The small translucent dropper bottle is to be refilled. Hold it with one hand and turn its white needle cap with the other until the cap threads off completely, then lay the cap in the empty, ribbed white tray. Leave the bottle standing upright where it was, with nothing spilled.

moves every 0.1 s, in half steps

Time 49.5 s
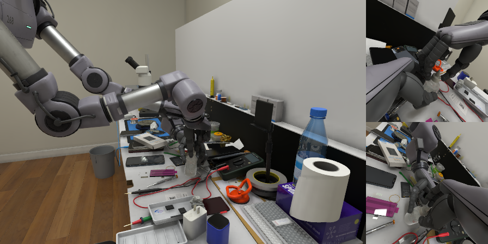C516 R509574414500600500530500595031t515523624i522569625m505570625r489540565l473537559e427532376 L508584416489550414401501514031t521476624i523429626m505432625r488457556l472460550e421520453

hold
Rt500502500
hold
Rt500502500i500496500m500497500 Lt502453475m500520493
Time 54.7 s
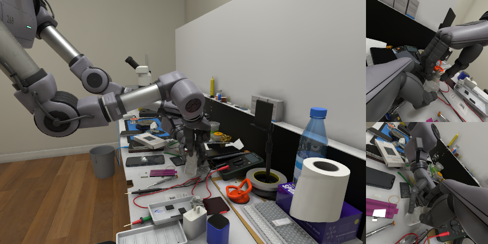C516 R509574414500600500531500595019t515529624i522564625m505563625r489540566l473537559e426532376 L508584416489550414401501514031t522475623i523428626m505431626r488457556l472460550e421521453

Rt500499500i500496500m500495500
Ri500496500m500499500
Ri500496500
Ri500495500
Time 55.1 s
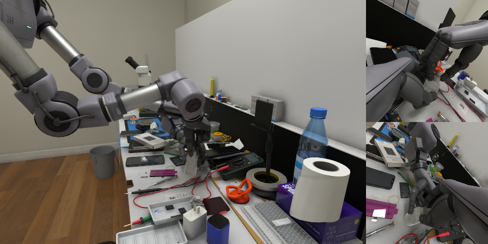C516 R509574415500600500531500595018t515527624i522560626m505561626r489540566l473537559e426532376 L508584416489550414401501514031t522475623i523428626m505431626r488457556l472460550e421521453

Rt500503499i500499499m500498499
Rt501509498i500498498m500495498r500500499l500500499
Rt501514497i500496498m500493498r500500497l500500497
R499500499500496500500i500494499m500494498
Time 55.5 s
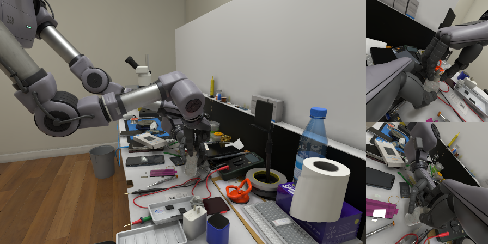C516 R509574415500600500530500595015t515529624i522560625m505560625r489540564l473538557e426532376 L508584416489550414401501514031t521475623i523428626m505431626r488457556l472460550e421521453

R499500499500480500500t501510498i500495499r500500497l500500498
R499502499500460500500r500500497l500500498
R499502499500432500500l500500498
R499500499500412500500t499511497i500494498r500500497l500500498
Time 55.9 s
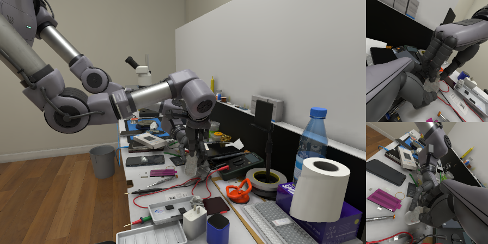C516 R509574414500600500495500600015t518529624i522560625m505559625r489540560l473537555e433530375 L508584416489550414401501513031t522475623i523428626m505431626r488457556l472460550e421521453

R499498499500404500500t498513496m500494497l500501498
R499498499500406500500t497514496i499493498r500501497l500501498
R499496499500420503500t496514496i499492497l500501498
R497494500500444503500i499491497
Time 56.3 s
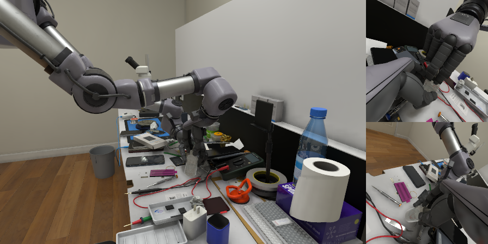C516 R509574414500600500439500579014t519531624i522559625m505560625r488541557l473539552e449519378 L509584416489550414401501513031t522475623i523428626m505431626r488457556l472460550e421521453

R497496500500470500500t494513496m500493497r500501499l500501499
R497498500500490500500
R499498499
Rt494513496i500494498r500501499l500501499
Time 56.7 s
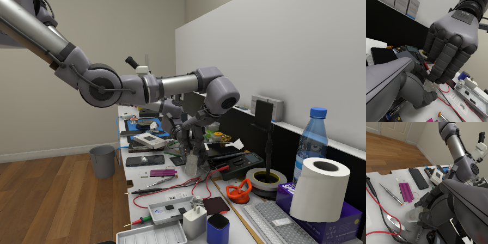C516 R509573414500600500433500574013t518531624i521558625m505560625r488542556l472539551e452516379 L509584416489550414401501513031t522475623i523428626m505431626r488457556l472460550e421521453

Rt496508498i500496499m500495498
R500500500500504500500t499502500i500499500m500498500r500500501l500499500
R500500500500516500500t501500500i500501500m500500499r500499501l500499501
R500502500500538500500t501500500m500500499
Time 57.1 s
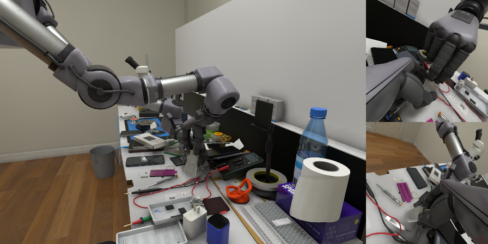C516 R509573414500600500439500580016t519529625i522560625m505561626r488542557l472539551e451517379 L509584416489550414401501513031t522475623i523428626m505431626r488457556l472460550e421521453

R499502499500562500500t500500499i500500499m500501499
R499502499500588500500t499499500i500500499m500501500
R497504500500606500500t500496500i500503500m500504500
R496504499500606500500t498494500i501507500m500507500r500499503l500499503
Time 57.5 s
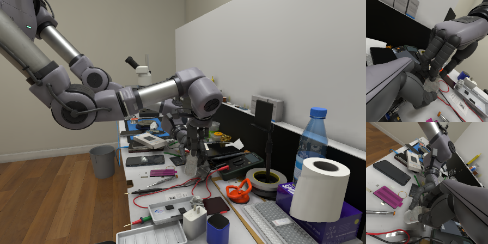C516 R510573414500600500499500600022t518526625i522563625m505564625r488542557l472539552e437528375 L508584416489550414401501514031t522475623i523428626m505431626r488457556l472460550e421520453

R496504499500590500500t497495499i501508500r500499505l500499505
R497502500500552500500t497498500i500504500m500503500r500499506
Rt498501500r500499506l500499504
Rt499503500l500499503
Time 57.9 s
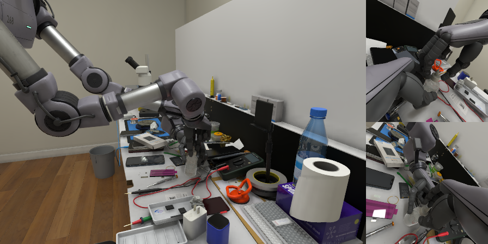C516 R509573414499600500531500595030t515523624i522568625m505568625r489540563l473538557e426532376 L508584416489550414401501514031t521475623i523428626m505431626r488457556l472460550e421521453

hold
Rt500502500i500499500m500498500r500500501
Rt500504500i500497500m500495500l500500501
Ri500496500
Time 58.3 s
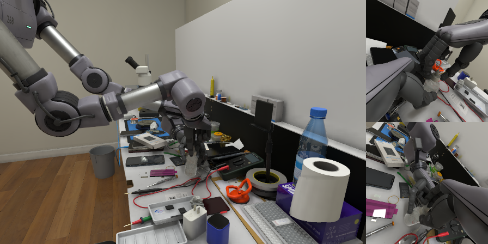C516 R509574414500600500531500595025t515526624i522567625m505566625r489540566l473537559e426532376 L508584416489550414401501514031t521475623i523428626m505431626r488457556l472460550e421521453

Rt500504500m500495500
Rt500499500i500496500m500495500
Ri500496500m500495500
Ri500496500m500495500
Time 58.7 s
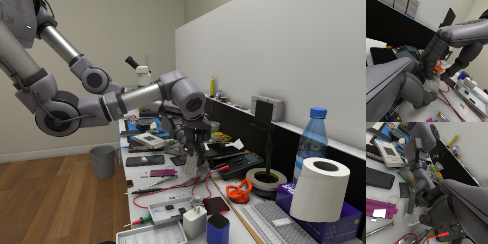C516 R509574414500600500530500595019t515527624i522561625m505560626r489540566l473537560e426532376 L508584416489550414401501514031t521475623i523428626m505431626r488457556l472460550e421521453

Ri500496500m500501500
Ri500496500
Rt500501500i500499500m500499499
Rt501507499i500498499m500495499r500500499l500500499
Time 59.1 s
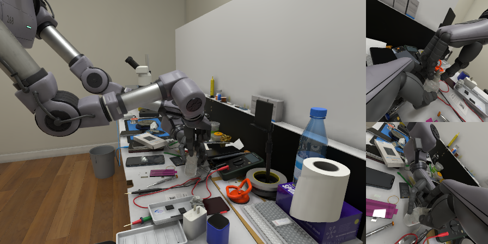C516 R509574415500600500530500595018t515526624i522560625m505560625r489540566l473537560e426532376 L508584416489550414401501514031t521475623i523428626m505431626r488457556l472460550e421521453

Rt501509498i500497499m500494498r500500497l500500497
R497502497500496500500t501509498i500497499
R496502499500482500500t501510498i500496499m500495498r500500497l500500497
R496502499500460500500t500510498i500495498m500494498r500500497l500500498
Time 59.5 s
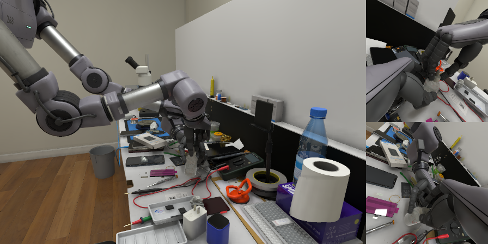C516 R509574414500600500522500598016t515528624i522560625m505559625r489540562l473537556e428532376 L508584416489550414401501514031t521475623i523428626m505431626r488457556l472460550e421521453

R499504499500432500500l500500498
R499502499500412500500t500511497i500494498r500500497l500500498
R499500499500404500500t499512497l500501498
R496498499501406501500t498511497r500501497l500501498
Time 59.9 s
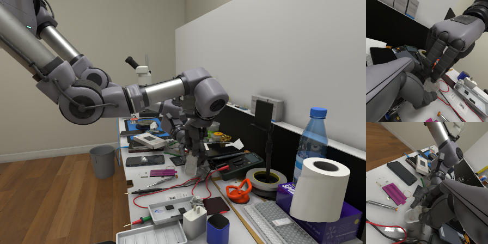C516 R509574414501600500462500592014t518529624i522560625m505556625r489540559l473538554e442525375 L508584416489550414401501513031t521475624i523428626m505431626r488457556l472460550e421521453

R496496499500420503500m500497499l500501498
R496496499499444501500t497511497i499492497m500498499
R497496500500470500500t498513497i499490497m500498499r500501499l500501499
Rt499514496m500497498l500501499
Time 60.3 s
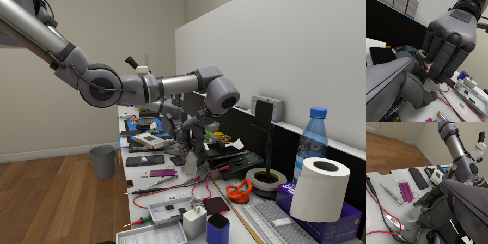C516 R509573414500600500433500574014t516529624i522561625m505555625r488541557l473539552e452516379 L508584416489550414401501514031t521476624i523428626m505432625r488457556l472460550e421521453

Rr500501499l500501499
Ri499490496r500501499l500501499
R497500500500500500500r500501499
hold
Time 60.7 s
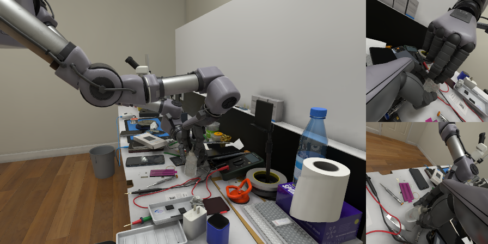C516 R509573414500600500432499574014t516529624i522561625m505555624r488543556l472540551e452515379 L508584416489550414401501514031t521476624i523428626m505432625r488457556l472460550e421521453

hold
hold
R500500500500506500500t499511497i499493498m500498499
R499500501500514500500t500504499i500497499m500499500
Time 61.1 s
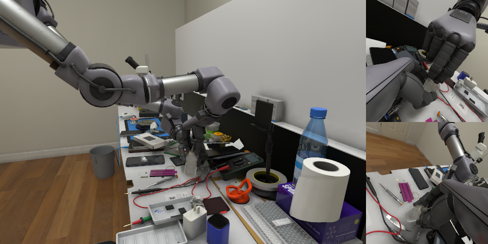C516 R509573414500600501433499574014t516529624i522561625m505555624r488543556l472540551e452516379 L508584416489550414401501514031t521475624i523428626m505432625r488457556l472460550e421521453

R497500500499534499500t500499500i500501500m500501500
R497502500499558499500
R497502500500586500500t500499500i500501500
R497504500500608500500i500501500m500501500
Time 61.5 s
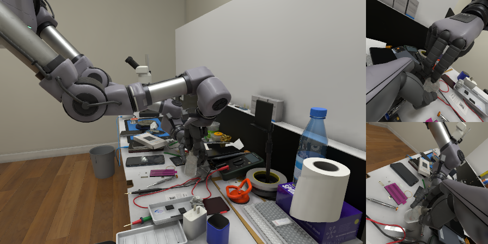C516 R510573414500600500475500597018t515526624i522562625m505557625r488543556l472540551e443524376 L508584416489550414401501514031t521475624i523428626m505432625r488457556l472460550e421521453

R496504499500612500500t501498500i500503500m500503500
R497502500501598499500t501496500i501506500m500508500r500499503l500499502
R500500500501564499500t500496500m500512500r500499505l500499504
Rt499498500r500499506l500499504
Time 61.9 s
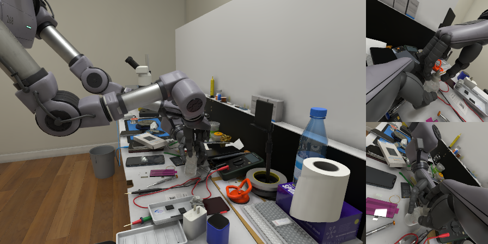C516 R509574414499600500530500595030t516522625i522568625m505567625r488542559l473539554e427532376 L508584416489550414401501514031t521475624i523428626m505431626r488457556l472460550e421520453

Rt499501500m500504500r500499506l500499505
Rt500503500m500499500r500499505l500499504
Rl500499504
Rr500499502
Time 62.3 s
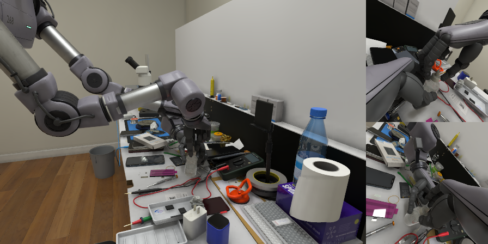C516 R509574414500600500530500595028t515525624i522568625m505568625r489540565l473538559e426532376 L508584416489550414401501514031t521475624i523428626m505431626r488457556l472460550e421521453

hold
R499498499
hold
hold
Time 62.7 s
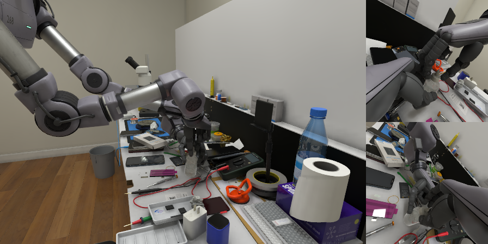C516 R509573414500600500531500595028t515525624i522568625m505568625r489540566l473538559e426532376 L508584416489550414401501514031t521475624i523428626m505431626r488457556l472460550e421521453

hold
R499502499t500504500i500497500m500497501
Rt500505500i500495500m500496501
Rt500505500m500495500
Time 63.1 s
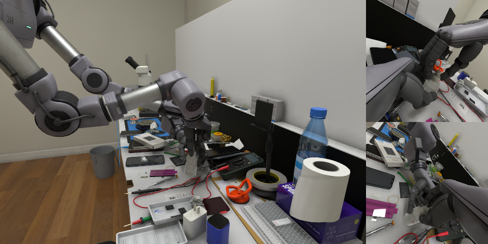C516 R509574414500600500531500595022t515528625i522565625m505565626r489540566l473538559e426532376 L508584416489550414401501514031t521475624i523428626m505431626r488457556l472460550e421521453

R497502500t499500500i500495500m500494500
Rt500499500i500495500m500494500
Ri500495500m500495500
Ri500499500m500494500
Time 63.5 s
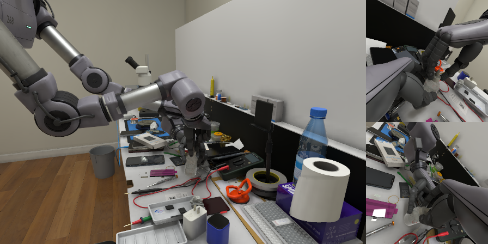C516 R509574414500600500531500595018t515527625i522560626m505559626r489540566l473538559e426532376 L508584416489550414401501514031t521475624i523428626m505431626r488457556l472460550e421521453

Rt500508498i500498499m500498498
Rt501515496i500495498m500496497r500500497l500500498
hold
R499502499500492500500t501512497m500495498r500500497l500500497
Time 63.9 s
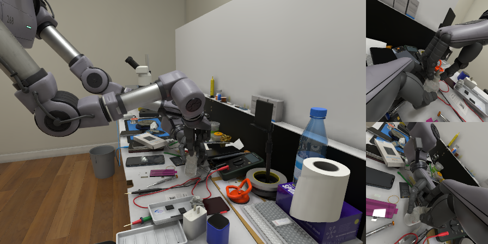C516 R509574414500600500530500595015t515529624i522561625m505559625r489540563l473538558e426532376 L508584416489550414401501514031t521475624i523428626m505431626r488457556l472460550e421521453

R499502499500476500500r500500497
R499502499500452500500i500494498r500500497l500500498
R499502499500426500500t501512497r500500497l500500498
R499500499500408500500t500513497i499493498m500495498r500501497l500500498
